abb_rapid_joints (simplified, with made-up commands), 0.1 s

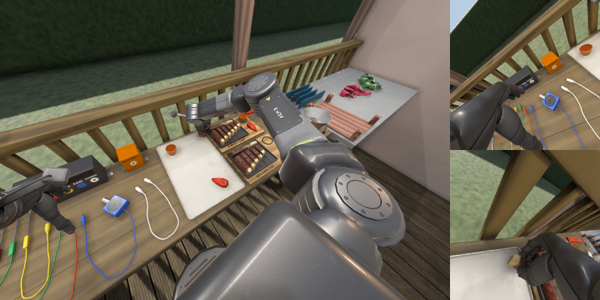R joints 93 36 -124 67 -119 57 -80, 621 -373 43, 0 0 -100, 65 -76 0, 13, tips 15 32 124, 24 60 125, 6 60 126, -10 40 59, -21 40 53. L joints 91 49 -82 131 57 -90 80, 418 144 235, 0 0 -100, -100 1 0, 96, tips 15 12 123, 21 -106 124, 4 -106 125, -13 -107 122, -28 -104 102. Torso joints 284. Base. Head -41 47. Camera 76 -53 612, 48 -45 -76, -65 -76 3
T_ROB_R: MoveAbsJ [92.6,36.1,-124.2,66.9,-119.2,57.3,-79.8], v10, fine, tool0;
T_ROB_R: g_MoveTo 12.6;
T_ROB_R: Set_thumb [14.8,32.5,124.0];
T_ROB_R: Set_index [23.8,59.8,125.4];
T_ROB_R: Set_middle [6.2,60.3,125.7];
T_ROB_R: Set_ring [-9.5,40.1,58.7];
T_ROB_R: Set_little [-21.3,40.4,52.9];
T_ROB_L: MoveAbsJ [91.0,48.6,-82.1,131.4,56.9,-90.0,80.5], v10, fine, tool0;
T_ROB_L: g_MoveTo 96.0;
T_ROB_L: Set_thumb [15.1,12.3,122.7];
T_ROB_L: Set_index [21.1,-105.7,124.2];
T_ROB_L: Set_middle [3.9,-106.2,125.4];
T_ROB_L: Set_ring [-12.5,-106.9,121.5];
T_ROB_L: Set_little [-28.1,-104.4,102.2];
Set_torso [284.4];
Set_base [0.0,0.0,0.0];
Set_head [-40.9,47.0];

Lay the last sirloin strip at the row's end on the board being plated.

T_ROB_R: MoveAbsJ [93.1,36.2,-124.0,67.2,-118.9,57.9,-80.1], v50, fine, tool0;
T_ROB_R: g_MoveTo 0.0;
T_ROB_R: Set_thumb [16.0,44.2,120.5];
T_ROB_R: Set_index [22.8,54.5,123.9];
T_ROB_R: Set_middle [5.6,54.3,123.2];
T_ROB_R: Set_ring [-9.6,40.6,57.5];
T_ROB_R: Set_little [-21.3,41.1,51.5];
T_ROB_L: Set_thumb [15.0,12.2,122.7];
Set_base [-0.2,-0.2,0.0];
Set_head [-40.8,47.0];
